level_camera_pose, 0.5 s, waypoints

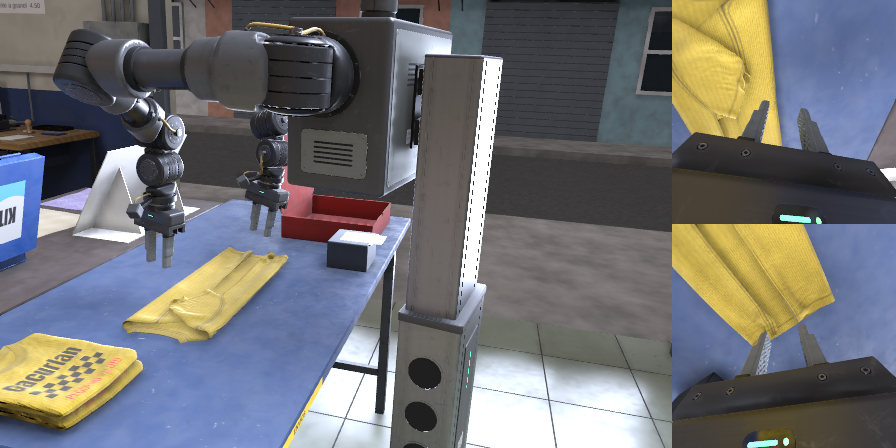R -187 441 1411, -17 98 0, -81 -14 57, 40. L -380 438 1152, -7 100 1, -85 -7 52, 40. Base. Camera 1331, 1 28 96, 100 -4 0
R453610603483598500419486557040 L405610538493600501415493552040 B500500500

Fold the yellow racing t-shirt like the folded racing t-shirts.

R458613599469595502464486592040 L404611550491600500447496585040
